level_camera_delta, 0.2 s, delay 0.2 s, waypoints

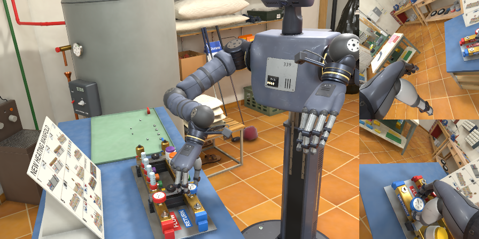R -11 590 891, 2 100 -2, -65 -1 -76, 32, tips 15 24 124, 25 70 125, 5 70 124, -10 42 56, -22 42 51. L 293 373 740, 0 100 0, 70 0 71, 96, tips 15 12 123, 21 -106 124, 4 -106 125, -13 -107 122, -28 -104 102. Base. Camera 682, -3 38 93, 100 8 0

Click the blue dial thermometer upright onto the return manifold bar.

R499524501502500500485t505542482i497479494m500479492r500500500l500500500 L498501498500500500500 B500500500
